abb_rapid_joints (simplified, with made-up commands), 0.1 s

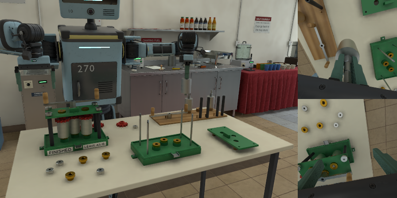R joints 117 55 -97 103 102 -96 48, 442 -302 327, 0 0 -100, -1 -100 0, 110. L joints 99 80 -74 110 -85 105 -88, 365 450 314, 0 1 -100, 88 -48 0, 16. Torso joints 512. Base. Camera 1473 -272 540, -88 39 -27, 40 91 1
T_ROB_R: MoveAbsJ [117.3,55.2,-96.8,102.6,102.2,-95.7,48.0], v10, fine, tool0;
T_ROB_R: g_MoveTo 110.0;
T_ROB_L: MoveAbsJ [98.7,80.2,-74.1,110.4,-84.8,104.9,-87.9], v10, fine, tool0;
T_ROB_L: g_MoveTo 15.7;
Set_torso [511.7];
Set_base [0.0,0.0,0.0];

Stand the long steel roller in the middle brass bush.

T_ROB_R: MoveAbsJ [117.2,55.3,-96.8,102.6,102.2,-95.6,48.0], v10, fine, tool0;
T_ROB_L: MoveAbsJ [101.9,72.3,-78.4,107.7,-85.1,103.4,-83.1], v400, fine, tool0;
T_ROB_L: g_MoveTo 0.0;
Set_base [-0.1,0.1,0.0];
